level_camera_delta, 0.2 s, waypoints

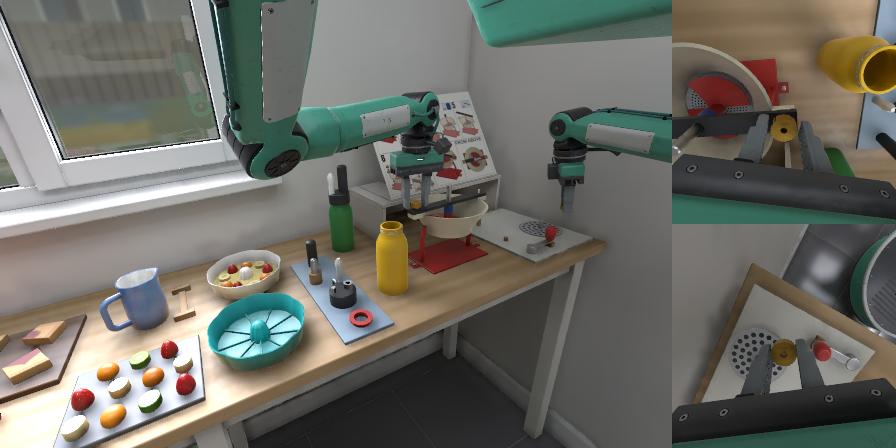R 583 333 794, 11 99 -5, -44 1 -90, 27. L 169 263 723, 0 100 0, -98 0 -18, 35. Base. Camera 440, -3 39 92, 100 8 0

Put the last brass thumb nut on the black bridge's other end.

R467461503499486500474 L500500500 B500500500
